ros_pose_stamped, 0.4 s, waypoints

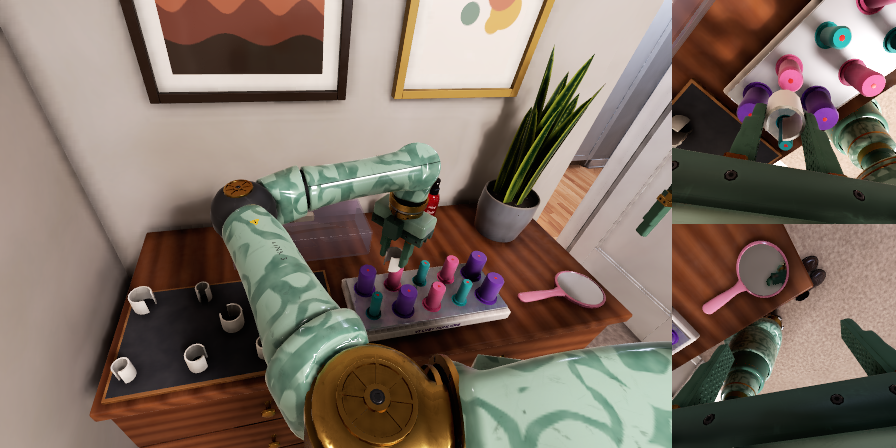R 495 -355 250, 0 0 -100, 0 -100 0, 110. L 445 176 151, -1 1 -100, -59 -80 0, 36. Base. Camera -56 275 638, 77 4 -64, 10 -99 6
right_pose: {position: {x: 0.4951, y: -0.3552, z: 0.2500}, orientation: {x: 1.000, y: 0.000, z: 0.000, w: 0.000}}
right_gripper: {position: 0.1100}
left_pose: {position: {x: 0.4448, y: 0.1763, z: 0.1507}, orientation: {x: -0.950, y: 0.312, z: 0.005, w: 0.003}}
left_gripper: {position: 0.0362}
base: {forward: 0.0000, left: 0.0000, turn_left: 0.000}

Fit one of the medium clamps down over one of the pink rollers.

right_pose: {position: {x: 0.4950, y: -0.3553, z: 0.2500}, orientation: {x: 1.000, y: 0.000, z: 0.000, w: 0.000}}
left_pose: {position: {x: 0.5057, y: 0.0299, z: 0.1415}, orientation: {x: -0.950, y: 0.313, z: 0.001, w: 0.001}}
left_gripper: {position: 0.0000}
base: {forward: 0.0002, left: 0.0001, turn_left: 0.000}
